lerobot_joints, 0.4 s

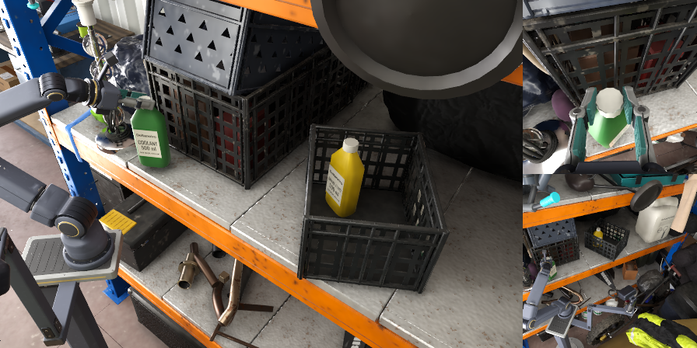R joints 14 -58 19 126 48 56 147, 301 196 1341, 75 46 -47, 52 -86 0, 34. Camera 483 -791 1911, 10 75 -65, 99 -12 1
{"j1.pos": 14.1, "j2.pos": -58.3, "j3.pos": 19.3, "j4.pos": 125.8, "j5.pos": 48.2, "j6.pos": 55.7, "j7.pos": 147.1, "grip.pos": 36}

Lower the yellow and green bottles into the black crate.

{"j1.pos": 15.3, "j2.pos": -52.2, "j3.pos": 14.7, "j4.pos": 119.1, "j5.pos": 45.4, "j6.pos": 57.9, "j7.pos": 145.2, "grip.pos": 0}
